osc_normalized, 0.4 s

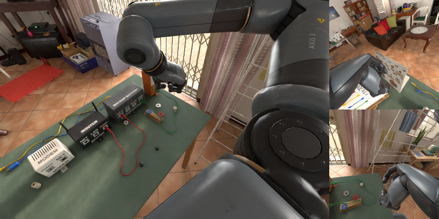R 414 -269 284, 28 -2 -96, -40 -91 -9, 7, tips 17 30 107, 25 63 109, 6 44 75, -13 40 67. L 461 400 498, 26 -13 -96, -18 -98 9, 30, tips 17 -23 123, 26 -70 124, 6 -70 124, -15 -70 121. Base. Head -35 50. Camera 114 -44 614, 53 -37 -77, -57 -82 0

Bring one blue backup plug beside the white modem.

[0.000, 0.000, 0.000, 0.000, 0.000, 0.000, 0.84, 0.000, 0.000, 0.000, 0.000, 0.000, 0.000, 0.000, 0.000, 0.000, 0.000, 0.000, 0.000, 0.004, 0.001, -0.002, 0.000, 0.000, 0.000, 0.36, 0.000, 0.000, 0.000, 0.000, 0.000, 0.000, 0.000, 0.000, 0.000, 0.000, 0.000, 0.000, 0.000, 0.000, -0.402, 0.000, 0.000]
